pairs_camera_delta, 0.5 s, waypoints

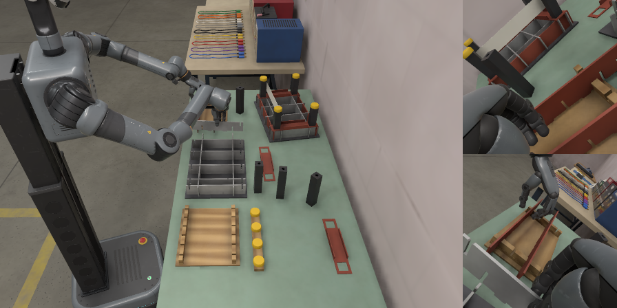R -64 -143 1590, -2 74 67, -3 -67 74, 0, tips 17 40 123, 24 55 125, 6 54 124, -13 53 120. L -165 -272 1815, 1 77 64, -100 1 0, 30, tips 17 -24 124, 26 -70 125, 6 -70 125, -15 -70 121. Base. Camera 1044, -1 -76 -64

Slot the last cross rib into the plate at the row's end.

R: position x=+1 y=+5 z=+12 rotation rx=+0.4 ry=+0.3 rz=+0.0 thumb thumb_x=+3 thumb_y=+24 thumb_z=-10 index index_x=-1 index_y=-16 index_z=-7 middle middle_x=+0 middle_y=-7 middle_z=-4 ring ring_x=+0 ring_y=-2 ring_z=-1 | L: position x=+0 y=+0 z=-1 grip=+1 thumb thumb_x=+0 thumb_y=+0 thumb_z=+0 index index_x=+0 index_y=-1 index_z=+0 middle middle_x=+0 middle_y=+0 middle_z=+0 ring ring_x=+0 ring_y=+0 ring_z=+0 | base forward=+0 left=+0 turn_left=+0.0
